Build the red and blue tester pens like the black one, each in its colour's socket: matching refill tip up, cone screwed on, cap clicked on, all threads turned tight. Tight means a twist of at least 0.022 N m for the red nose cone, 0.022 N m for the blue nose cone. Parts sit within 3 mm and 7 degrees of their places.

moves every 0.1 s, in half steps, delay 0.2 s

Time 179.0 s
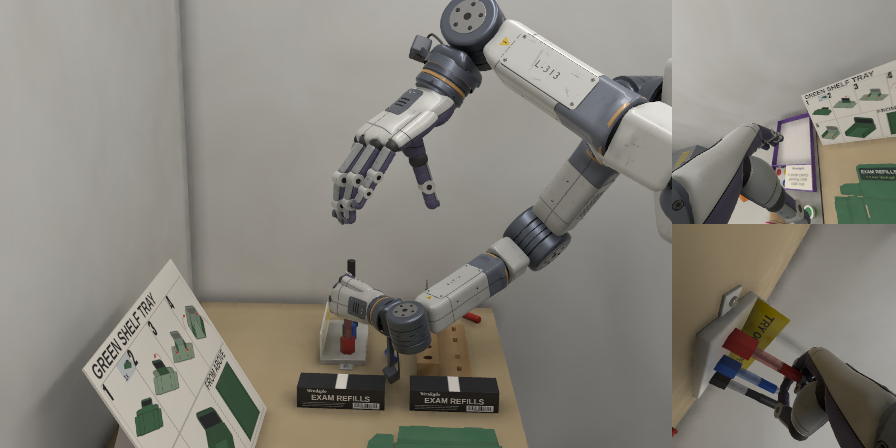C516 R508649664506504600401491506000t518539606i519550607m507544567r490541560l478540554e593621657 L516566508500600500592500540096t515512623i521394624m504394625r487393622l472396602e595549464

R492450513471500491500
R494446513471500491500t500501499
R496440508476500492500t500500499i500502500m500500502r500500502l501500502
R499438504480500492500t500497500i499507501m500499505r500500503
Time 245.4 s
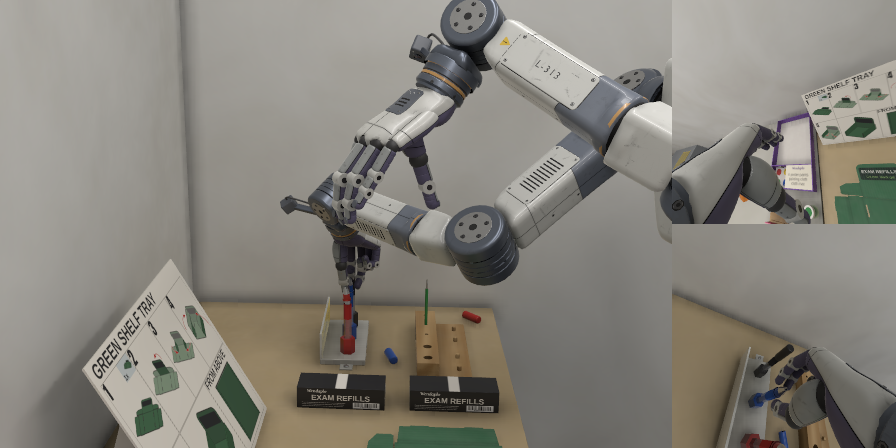C516 R507647668500600499532501595020t515529624i524564626m506564625r490540566l479539560e557603587 L516566507500600500592500540096t515512623i521394624m504394625r487393622l472396602e595549464

R499500498500368500500
R499500498498366501500e577560579
R500498500499366503500
R500500500499364503500
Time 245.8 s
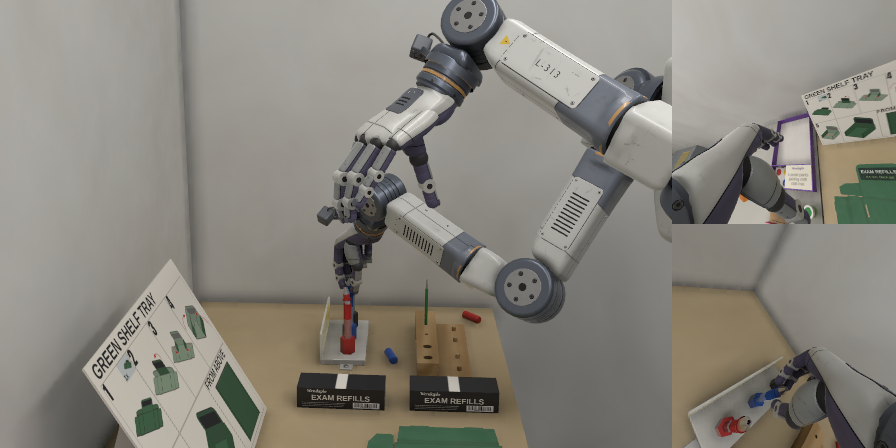C516 R507647668501600500450501586020t515529624i524564626m506564625r490540566l479539560e579625597 L516566508500600500592500540096t515512623i521394624m504394625r487393622l472396602e595549464

R501500502499364503500
R501500504498366501500
R501498504498366501500e500480632
R499498503498364501500
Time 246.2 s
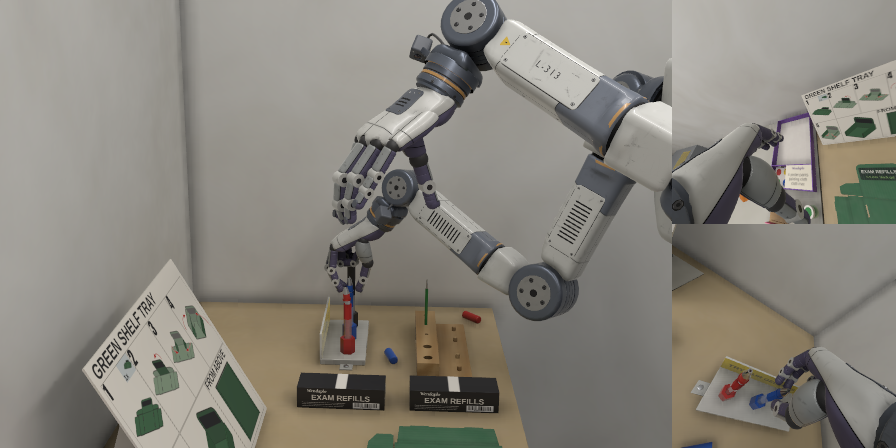C516 R507647667501600501402501517020t515529624i524564626m506564625r490540566l479539560e589632617 L516566508500600500592500540096t515512623i521394624m504394625r487393622l472396602e595549464

R499498503498364501500e466446618
R499498503497366499500
R498498501497364499500e460412627
R498498501497366499500e459392629
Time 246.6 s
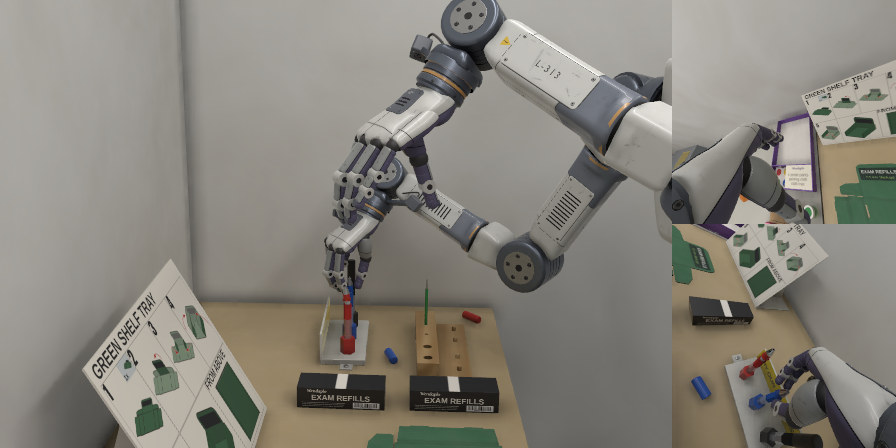C516 R507647668500600502423501436020t515529624i524564626m506564625r490540566l479539560e587626640 L516566508500600500592500540096t515512623i521394624m504394625r487393622l472396602e595549464

R502500506497366499500
R502498506497370499500
R501498502497386499500e419412512
R498496501499404498500e435420508
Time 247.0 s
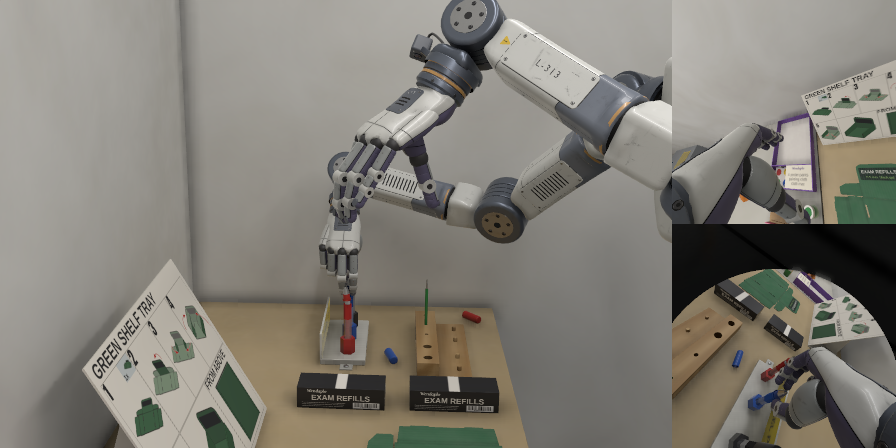C516 R507647668500600501499501400020t515529624i524564626m506564625r490540566l479539560e579608661 L516566508500600500592500540096t515512623i521394624m504394625r487393622l472396602e595549464

R501498502499428498500t500505500i500494500m501495500e457436509
R502498506500460500500
Rt500505500i500494500m500495500
R501500502500498500500t500504500i500494500m500494500
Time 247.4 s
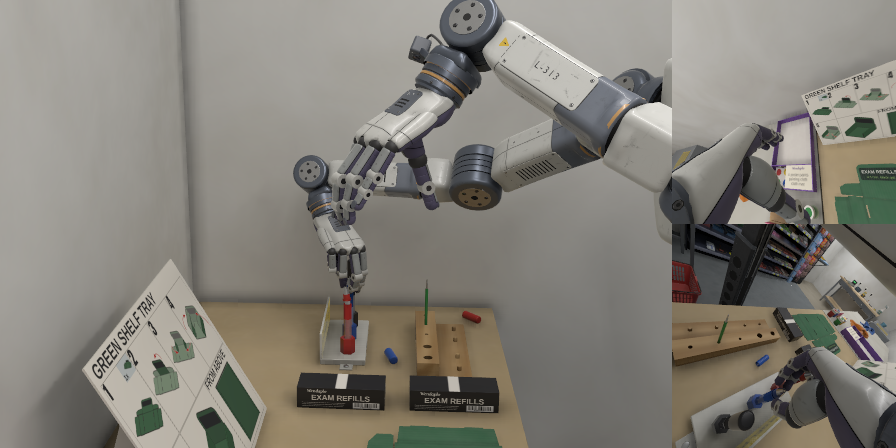C516 R506647668500600500555500416015t515532624i524561626m506562626r490540566l479539560e566593664 L516566507500600500592500540096t515512623i521394624m504394625r487393622l472396602e595549464

Rt500504500i500494500m500495500
Rt500499500i500496500m500494500
Rt500503499i499497499m500499499
Rt501509497i499496498m500498498r500500499l500500499
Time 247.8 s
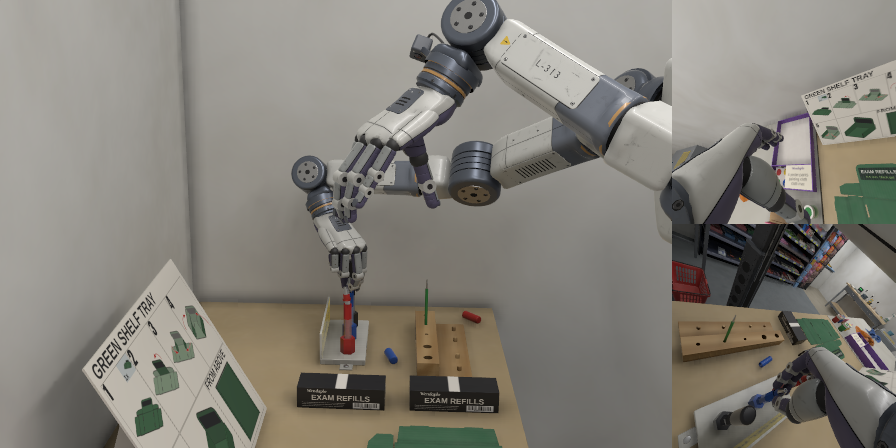C516 R507647668500600500557500418006t515534625i524556626m507556626r490540566l479539560e565592664 L516566508500600500592500540096t515512623i521394624m504394625r487393622l472396602e595549464

Rt502514496i499495498m499497498r500500497l500500497
Rt502514496i499494498m499495498l501500497
R500500500500514500500t502512496i498494498m499494497r500500497
R500502500500546500500r500500497l501501497e537512525
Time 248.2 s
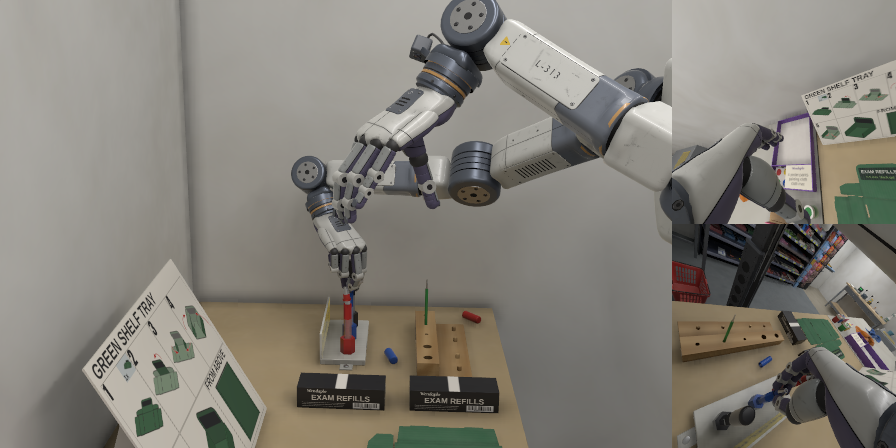C516 R507647668500600500557500418005t515536624i525555626m506556626r490540564l479539558e565592664 L516566508500600500592500540096t515512623i521394624m504394625r487393622l472396602e595549464

R500502500501582502500
R503502501501610502500r500500497l500500498
R504502501498626501500r500500497l500500498
R504502501498634501500
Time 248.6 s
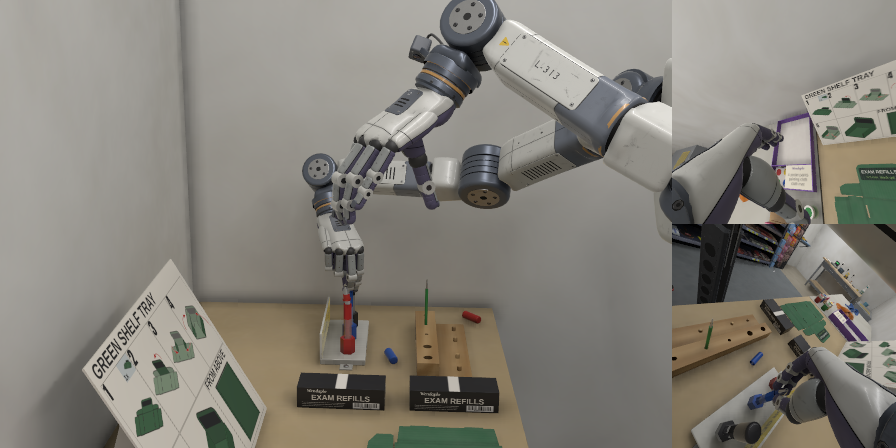C516 R506647668500600501527501404004t515536624i524555626m506556625r490540561l479540554e570594668 L516566507500600500592500540096t515512623i521394624m504394625r487393622l472396602e595549464

R502502499500636500500e625576504
R502502499501636502500t501511497r500501498l500501499
R502502499501636502500
R502500499501634502500e581568454
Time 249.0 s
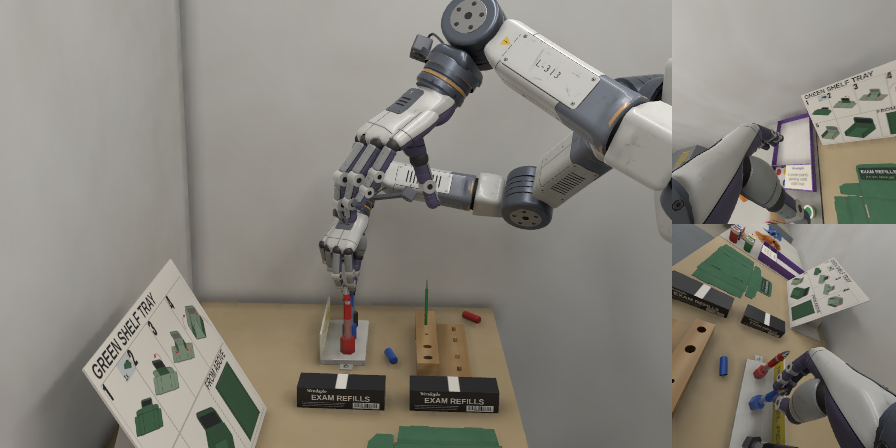C516 R507647668501600501446501416004t515536624i524555626m506556625r490540558l479540553e592606673 L516566508500600500592500540096t515512623i521394624m504394625r487393622l472396602e595549464

R502500499501634502500r499501499l500501499
R499502498501634502500e526568418
R499502498501634502500
R499500496501634502500r500502499
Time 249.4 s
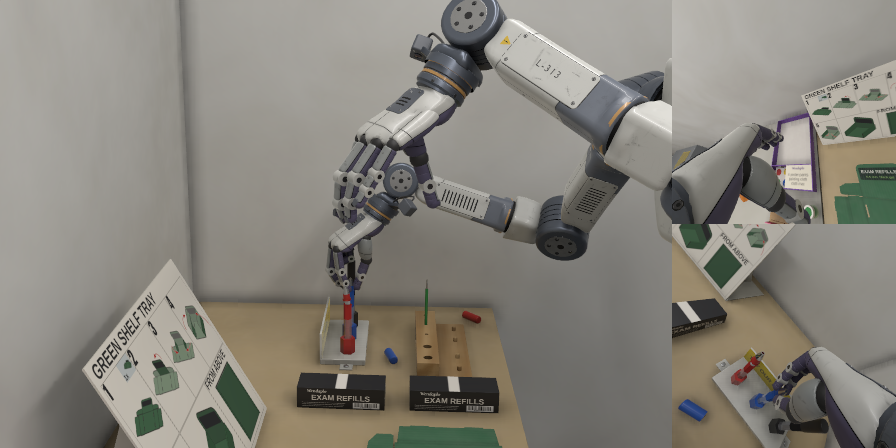C516 R507647668501600500401501487004t515536624i524554626m506556625r490541557l478541551e608618666 L516566508500600500592500540096t515512623i521394624m504394625r487393622l472396602e595549464

R499500498502636499500
R499500496502636499500
R497500497502636499500
R497500497502634499500
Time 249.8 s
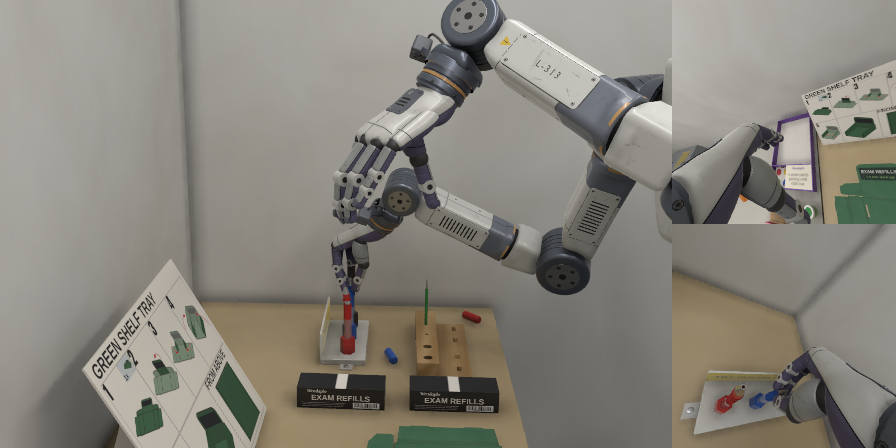C516 R507647668500600499425500566004t515536624i524554626m506556625r490543556l478541551e604629648 L516566508500600500592500540096t515512623i521394624m504394625r487393622l472396602e595549464

R497500497502634499500
R498498501502636499500e376458398
R498498501502636499500e363432379
R499500498499634498500e358404387
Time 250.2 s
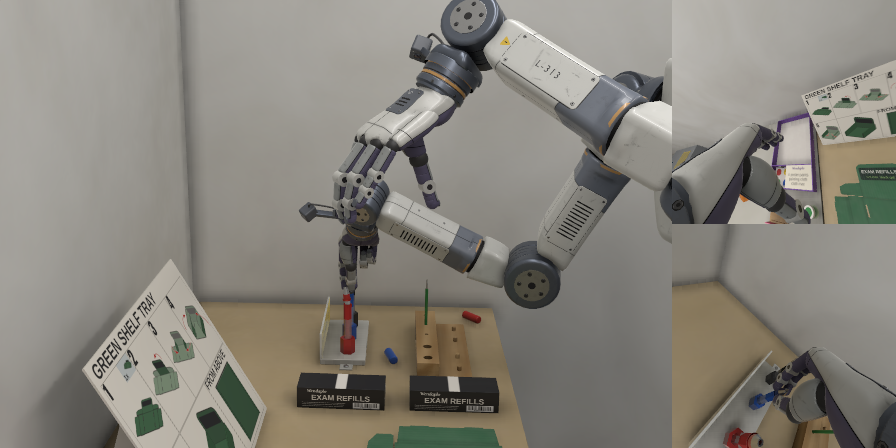C516 R507647668499600500502500600004t514536624i524554626m506556625r490543556l478541551e586629630 L516566508500600500592500540096t515512623i521394624m504394625r487393622l472396602e595549464

R500500494499634498500e359378421
R501500496499634498500e367358467
R499500496499628498500e386350507
R497500497499616498500e413362542
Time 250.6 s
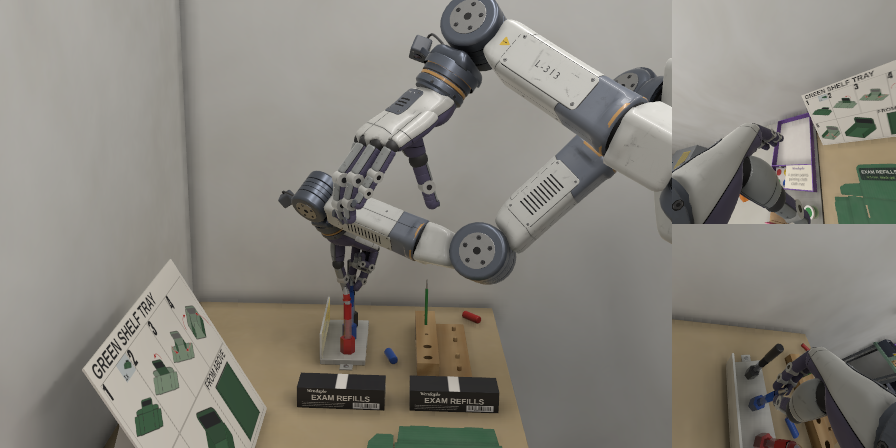C516 R507647668499600500578501563004t514536624i524554626m506556625r490543556l478541551e561614611 L516566507500600500592500540096t515512623i521394624m504394625r487393622l472396602e595549464

R497500497499592498500t501507498i499496498m500496498e443394554
R499498496499554498500t500501500i500499500m500499500
R499498498t500498500i500502500m500502500
Rt500496500i500504500m500504500
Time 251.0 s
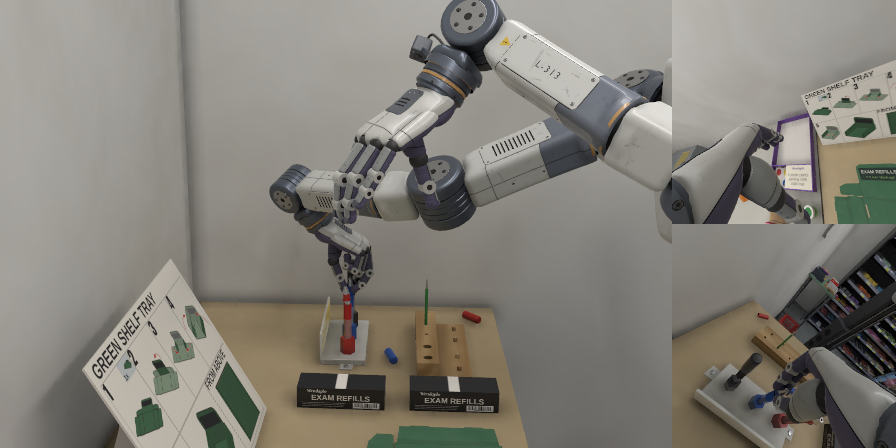C516 R507647668500600500600500499004t514536624i524555626m506556625r490543556l478541551e544589615 L516566508500600500592500540096t515512623i521394624m504394625r487393622l472396602e595549464

Rt500493500i501510500m500508500r500499501l500499501
Rt501494500i500510500r500499502l501498503
Rt501497500i499505500r500498506l501498505
Rt501500500r500499504
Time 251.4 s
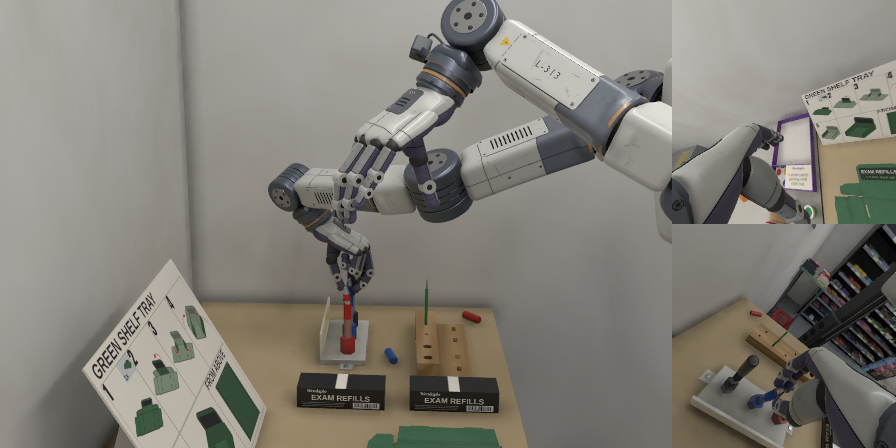C516 R506647668500600500600500494017t514530625i525562626m506562625r490542557l478541552e543586617 L516566507500600500592500540096t515512623i521394624m504394625r487393622l472396602e595549464

Rm501500500r500499506
Rr500499505l500500502
Rr500499503
Rr500500502l500500502
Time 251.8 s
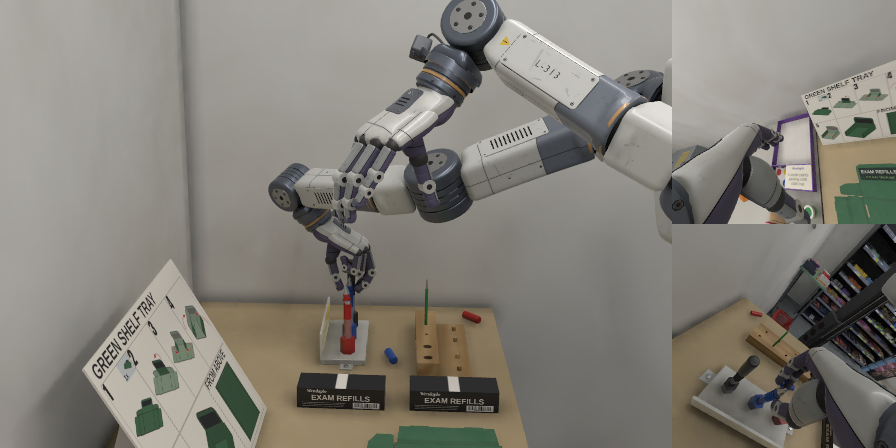C516 R507647668500600500600500495021t515529625i523565626m506565626r490541563l479539556e543586617 L516566508500600500592500540096t515512623i521394624m504394625r487393622l472396602e595549464

hold
R500500500500498500500l500500502
R500502500500472500500e503502467
R500502500500436500500
R499500498500402500500e524536394
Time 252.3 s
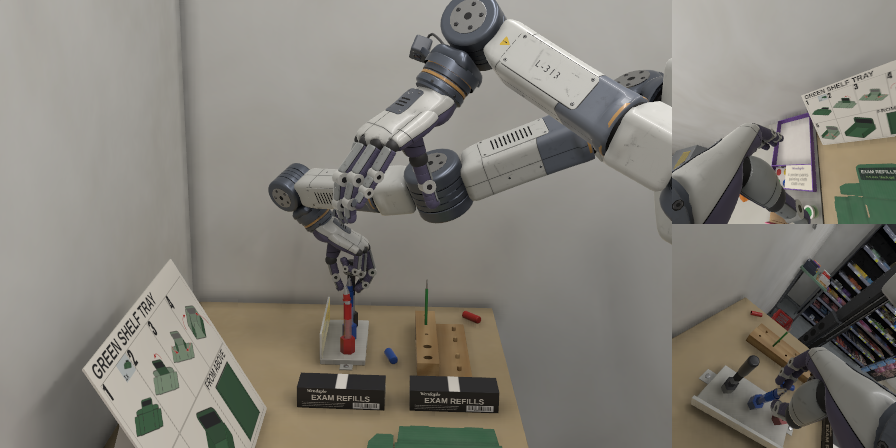C516 R507647668500600500600500496021t515529625i523565626m507565626r490540566l478539559e543586617 L516566508500600500592500540096t515512623i521394624m504394625r487393622l472396602e595549464

R501498497502382499500
R501498496502372499500e560572383
R501498497502370499500
R503500501502368499500e593600435
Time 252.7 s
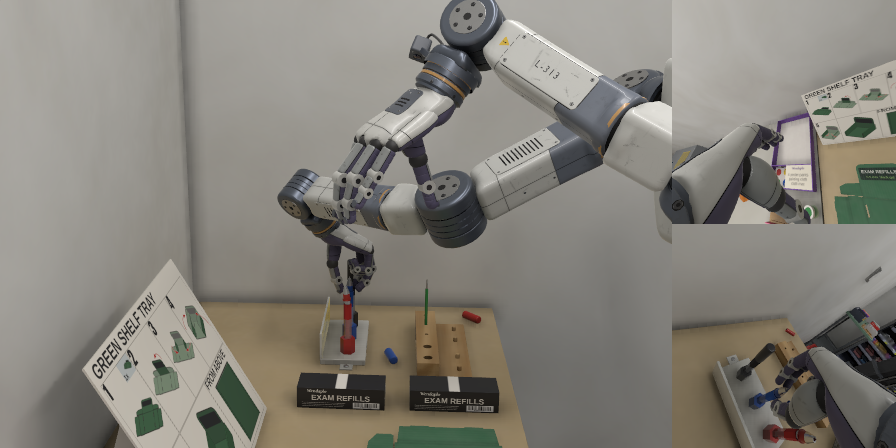C516 R506647668500600499583500555020t515529625i523565626m507565626r490540566l478539560e546592601 L516566507500600500592500540096t515512623i521394624m504394625r487393622l472396602e595549464

R503498503502368499500e617628488
R503500501502370499500e632642542
R501500497500370500500e627624576
R501502497498370501500e608592582
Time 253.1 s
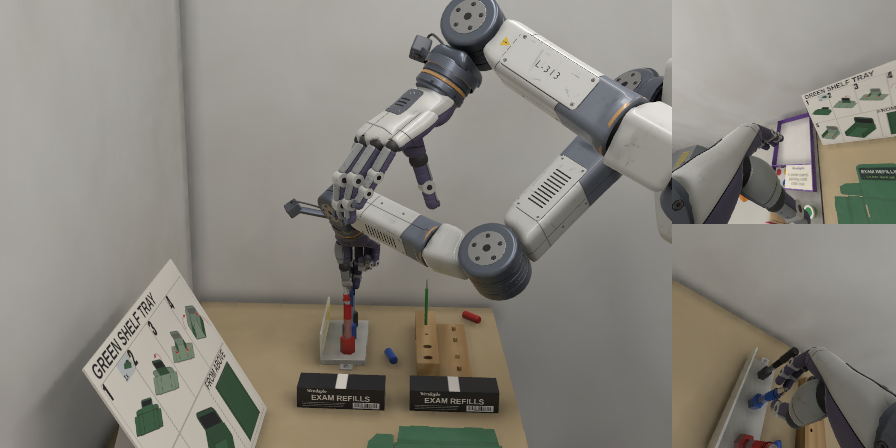C516 R507647668501600500515500599020t515529625i523565626m507565626r490540566l478539560e563610589 L516566507500600500592500540096t515512623i521394624m504394625r487393622l472396602e595549464

R500500500498368501500
R500500500498368501500
R501500502499368503500
R501500502498368501500
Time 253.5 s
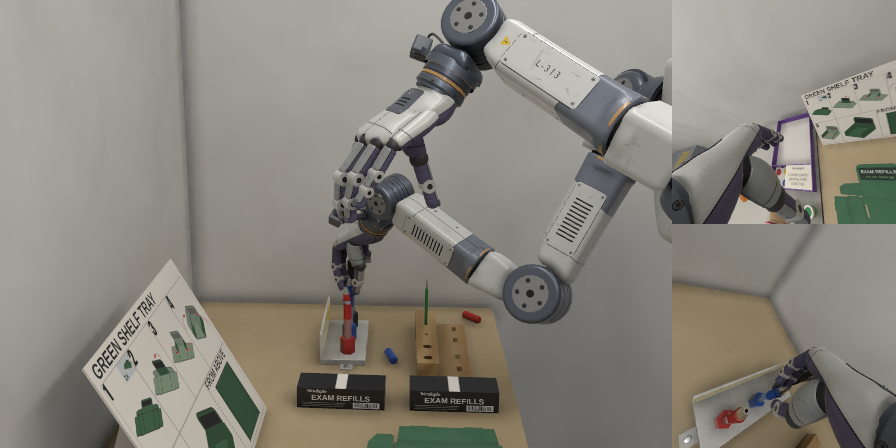C516 R507647667501600500436501577020t515529625i523565626m507565626r490540566l478539560e583629602 L516566508500600500592500540096t515512623i521394624m504394625r487393622l472396602e595549464

R499498504498368501500
R499500504498366501500
R501500504498368501500e493466628
R501500504497368499500
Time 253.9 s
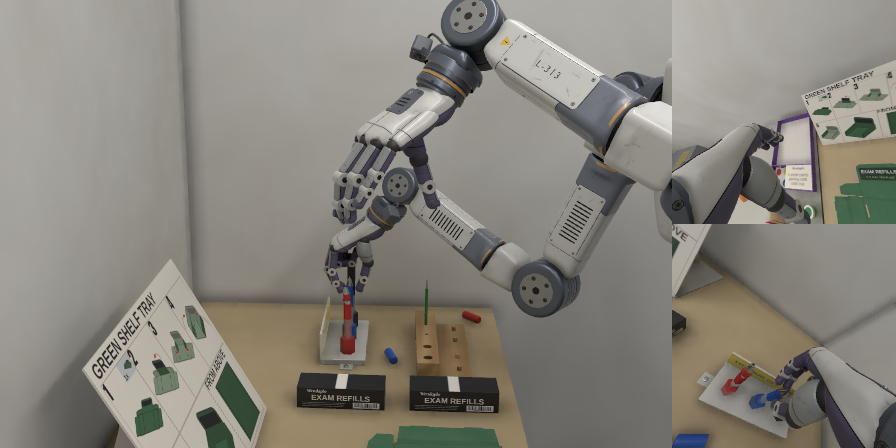C516 R507647667501600501400501503020t515529625i523565626m507565626r490540566l478539560e591632623 L516566508500600500592500540096t515512623i521394624m504394625r487393622l472396602e595549464

R499498503497368499500
R499498503497366499500e451418613
R498496501497368499500e455396622
R501498502497370497500e441386602
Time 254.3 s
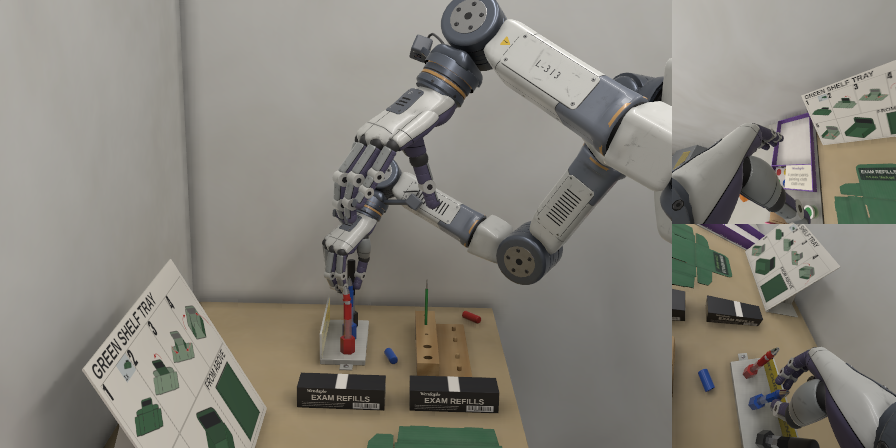C516 R507648668500600502432501427020t515529625i523565626m507565626r490540566l478539560e588624646 L516566508500600500592500540096t515512623i521394624m504394625r487393622l472396602e595549464

R502500506497372497500
R502498506497378497500e412400521
R499496504497392499500t500502500i500497500m500498500
R501496504500424500500t500506500i500493500m500494500e448444497
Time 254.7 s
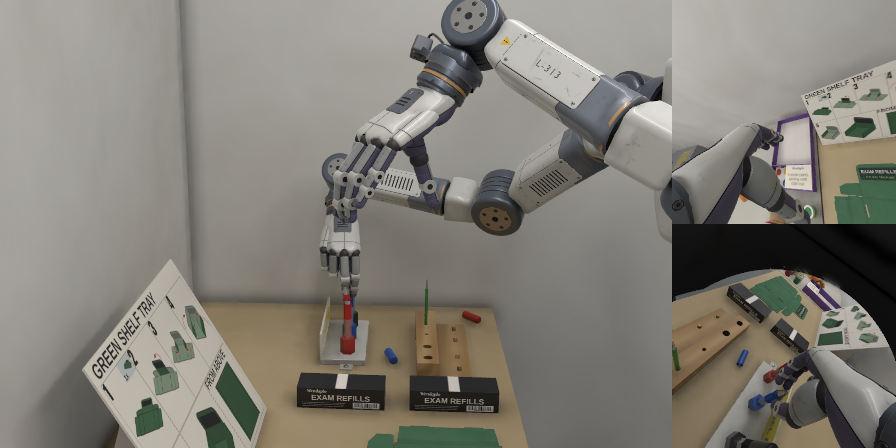C516 R507648667500600501510501400020t515529625i523565626m507565626r490540566l478539560e577605664 L516566508500600500592500540096t515512623i521394624m504394625r487393622l472396602e595549464

R501498504500460500500
Rt500505500i500493500m500494500
Rt500505500i500493500m500494500
R500500500t500500499i500498499m500494500
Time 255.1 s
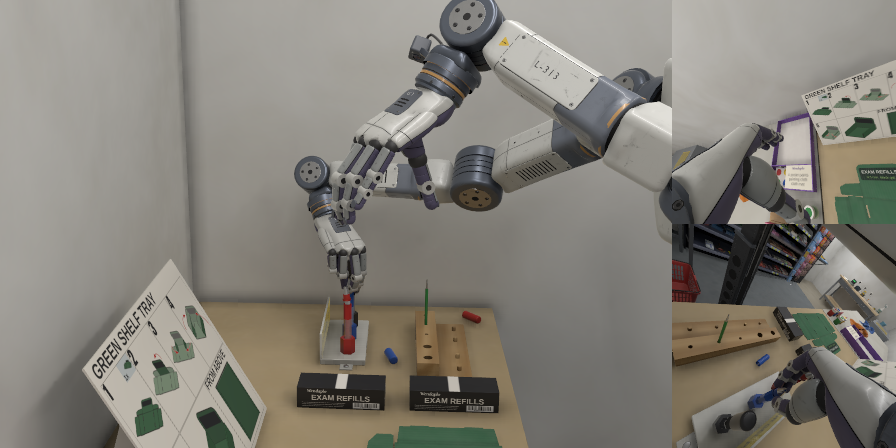C516 R507647668500600501551501414010t515534625i523559626m507559626r490540566l478539560e566594664 L516566507500600500592500540096t515512623i521394624m504394625r487393622l472396602e595549464

Rt500500499m500494499
Rt501509498i499493498m499498499r500500499l501500499
Rt502514496i499491498m499498498r500500497l501500497
R500500500500522500500t502514496
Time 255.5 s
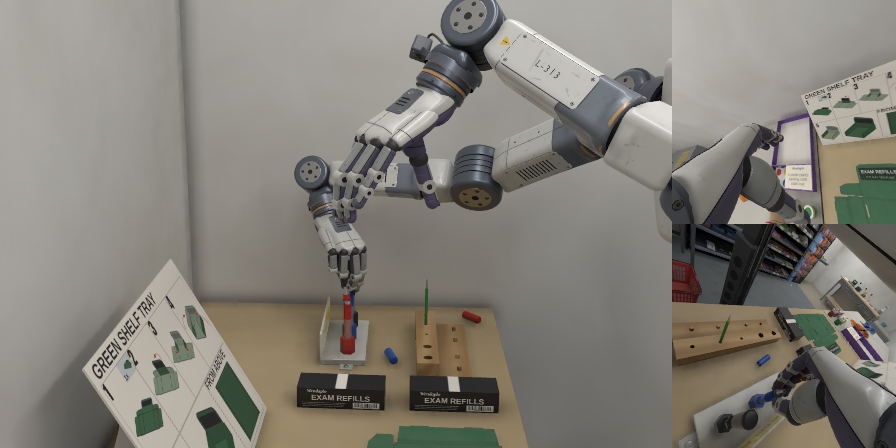C516 R507647668500600501551501414007t515533625i524556626m507553626r490540566l478539560e566594663 L516566508500600500592500540096t515512623i521394624m504394625r487393622l472396602e595549464

R502500499500558500500i498491497m500497498r500500497l501500497e546522528
R502502499500594500500r500500497l501501498
R503500501500616500500i497490496r500500497l501501498
R503500501499628503500t503513496i497489496m500496498r500500497l500500498
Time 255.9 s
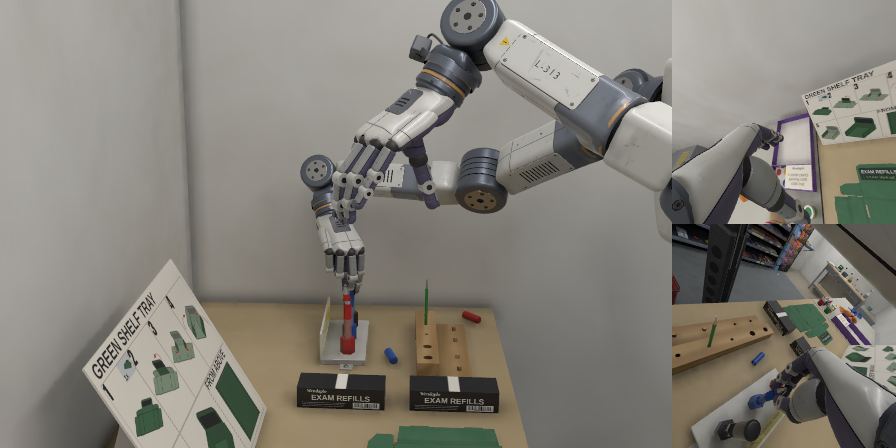C516 R507647668500600501531501405003t514537624i525556627m506553625r490540563l479539556e569595665 L516566507500600500592500540096t515512623i521394624m504394625r487393622l472396602e595549464

R503500501499634503500t503515495r500500497l500500498e621586499
R504500499499636503500t504516495i496489496m500495498l500500498
R502500499501636502500r500501498l500501498
R504500499500634500500t506515495e582574445
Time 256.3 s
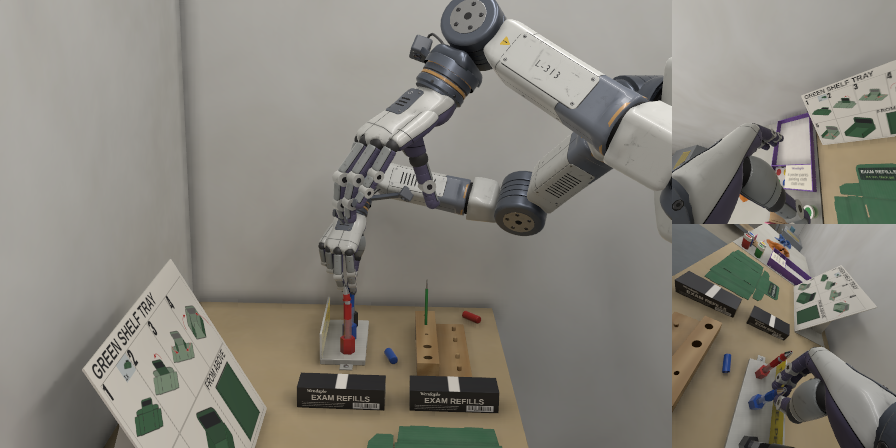C516 R507647668500600500453501412002t513537624i526554626m506554625r490540559l479540553e589607670 L516566508500600500592500540096t515512623i521394624m504394625r487393622l472396602e595549464

R502500499501634502500m499494497r499501498l500501499
R501502497501634502500e535568413
R501502497501636502500t508516495m499492496r500501499l500501499
R501500496500636500500
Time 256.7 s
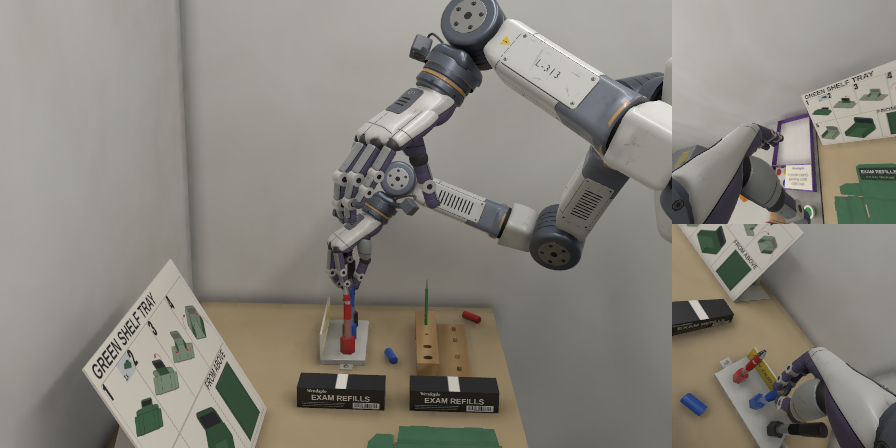C516 R507647668500600500402500478003t510537624i524553626m506556626r490541557l479541552e605621661 L516566508500600500592500540096t515512623i521394624m504394625r487393622l472396602e595549464

R499500496502636499500t510514496i498492497m500490495r500502499
R499500498502634499500
R499500498502634499500
R500500500502636499500i499496499m499489495
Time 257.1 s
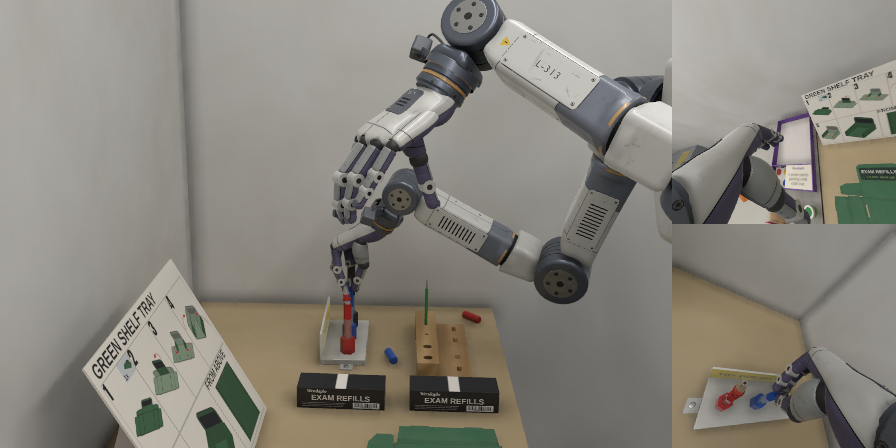C516 R507648668500600499420500560002t513538624i524551625m506558627r490543556l478542551e603631642 L516566507500600500592500540096t515512623i521394624m504394625r487393622l472396602e595549464

R500500500501634497500
R500500500499634498500t498512495i500501500m499488494
R501500502500634500500t496512496i499498499m499485493e380434431
R503500501502634499500m499489495e376414434
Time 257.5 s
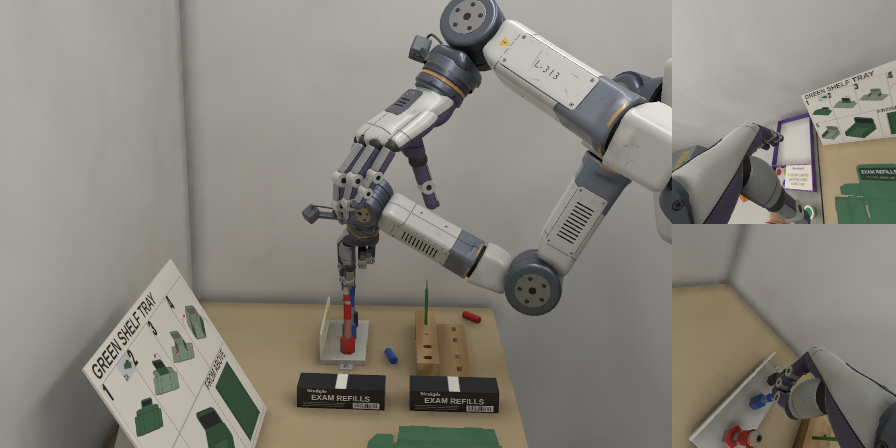C516 R507648668500600500494500600000t521542624i523546624m507559627r490543556l478542551e586630623 L516566507500600500592500540096t515512623i521394624m504394625r487393622l472396602e595549464

R504500499502634499500t497511496e372394444
R503500497499634498500t498514495i499495498m498490496e370370464
R503502497497634499500t499514495e378352497
R501502496497624499500e403354533
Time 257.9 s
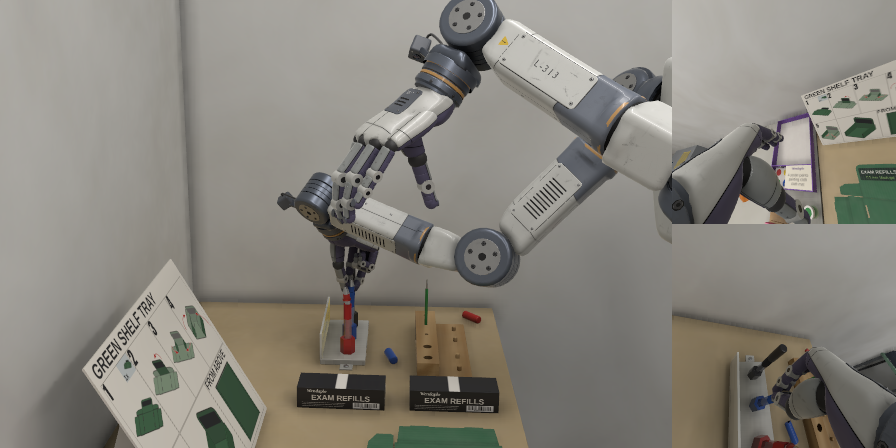C516 R507647669499600501572500569000t519539624i523548625m508557626r490543556l478542551e564616611 L516566508500600500592500540096t515512623i521394624m504394625r487393622l472396602e595549464

R500502494500614500500t499513495e430372559
R497500492500582500500t499506498i499497499m499495498
R497500492498544501500t501500500i499500500m500500499e482456534
Rt500498500i500502500m500502500
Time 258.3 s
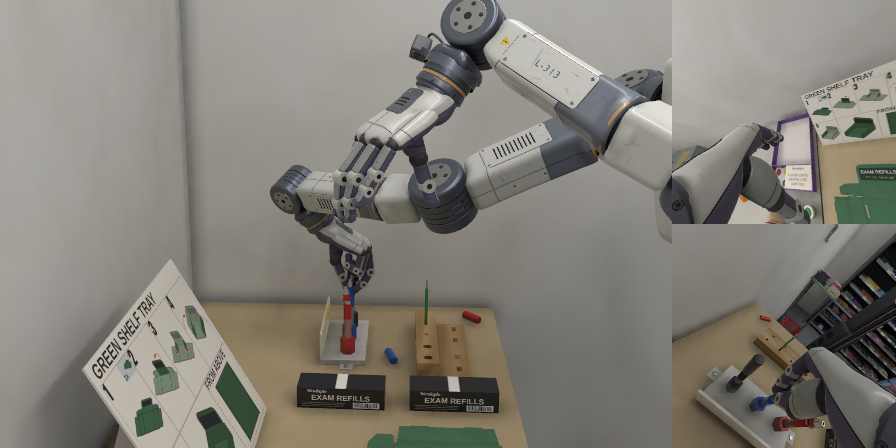C516 R507647669501600501600499499000t518539624i523549625m507557627r490543556l478542551e545590615 L516566508500600500592500540096t515512623i521394624m504394625r487393622l472396602e595549464

Rt500496500i500505500m500503499
Rt498490500i501511500m500508499r500498502l500499502
Rt497490500i501516500m499507499r500499504l500499503
Rt497495499i501515499m499503499r500497505l501497504
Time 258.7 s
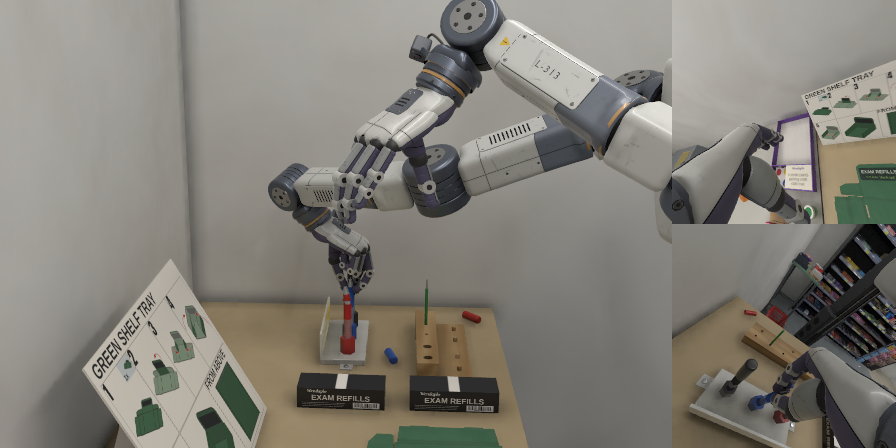C516 R507647668501600501599499487007t518535625i523552625m507561626r490543556l478542551e542585619 L516566507500600500592500540096t515512623i521394624m504394625r487393622l472396602e595549464

Ri500507500m499499499r500499506l501498505
Rt499501500i500500501m500498500l500500503
Ri500497501r500501503l500500503
Rr500500502
